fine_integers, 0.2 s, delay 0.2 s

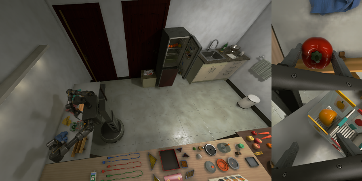R 347 -79 133, -36 36 -86, 51 85 14, 92. L 523 337 146, 7 -3 -100, -46 -89 0, 68. Base. Camera -473 749 1702, -11 -60 -79, -98 21 -3
34722,-7890,13256,-6595,-25713,-3682,9188,52293,33680,14581,30361,-7400,1103,6817,0,0,0

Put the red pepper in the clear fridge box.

37445,-14682,12900,-9986,-23869,-5502,9188,51099,30375,16789,30449,-7082,1121,6677,6,0,2
